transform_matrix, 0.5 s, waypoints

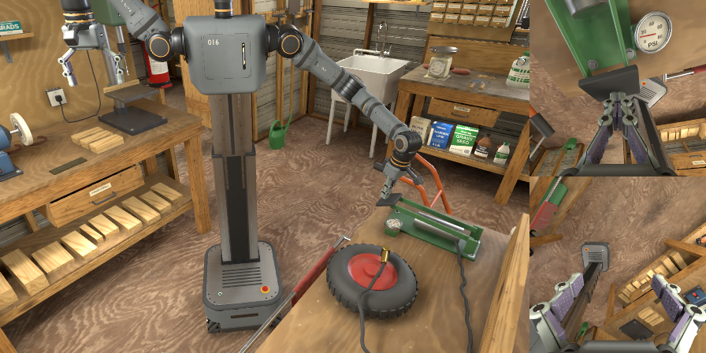R 400 -340 553, 0 0 -100, 0 -100 0, 106. L 348 542 97, -15 -8 -98, 50 -87 0, 0. Camera 1312 -6 814, -84 9 -53, 11 99 -1
right matrix: 1.000 0.000 0.000 0.400 0.000 -1.000 0.003 -0.340 0.000 -0.003 -1.000 0.553; gripper: 0.106
left matrix: 0.854 0.498 -0.151 0.348 0.491 -0.867 -0.084 0.542 -0.173 -0.003 -0.985 0.097; gripper: 0.000

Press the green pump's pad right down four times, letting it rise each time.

right matrix: 1.000 0.000 0.000 0.402 0.000 -1.000 0.000 -0.337 0.000 0.000 -1.000 0.553
left matrix: 0.853 0.499 -0.153 0.355 0.491 -0.866 -0.093 0.550 -0.179 0.004 -0.984 0.141
